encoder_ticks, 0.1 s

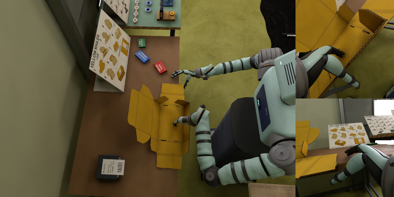R joints -11 32 -6 104 3 2 80, 449 -304 820, 66 61 -44, 75 -53 39, 81, tips 13 -11 103, 18 89 104, 3 90 105. L joints 62 25 -69 106 67 -108 113, 422 -15 842, -15 2 -99, -98 13 15, 81, tips 13 15 102, 18 -89 104, 3 -88 105. Torso joints 253. Base. Camera 556 455 2183, 5 -42 -90, -100 -4 -4
1924,2412,1979,3228,2077,2068,2961,81,13,-11,103,18,89,104,3,90,105,2755,2338,1260,3251,2809,821,3338,81,13,15,102,18,-89,104,3,-88,105,253,0,0,2048

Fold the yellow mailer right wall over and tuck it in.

1949,2399,1970,3220,2079,2043,2960,81,13,-11,103,18,89,104,3,90,105,2750,2337,1259,3235,2809,839,3320,74,13,7,104,18,-89,104,4,-91,106,252,0,0,2048
